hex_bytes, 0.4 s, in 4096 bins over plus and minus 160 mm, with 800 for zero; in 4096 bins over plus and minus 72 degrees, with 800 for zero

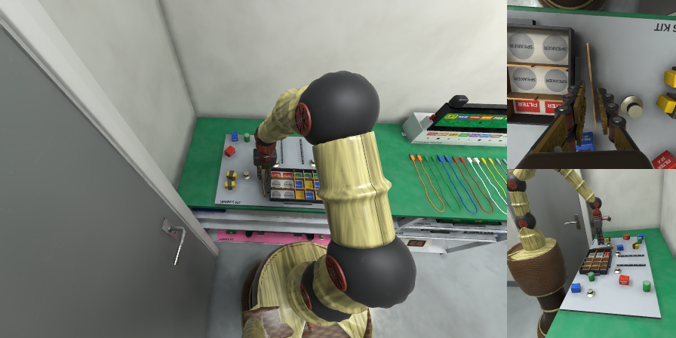R 47 798 475, 0 100 -1, -100 0 -5, 17. Base. Camera 1736, 0 84 54, 100 0 0

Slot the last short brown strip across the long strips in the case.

7F78029C58028017E2DF0800800800
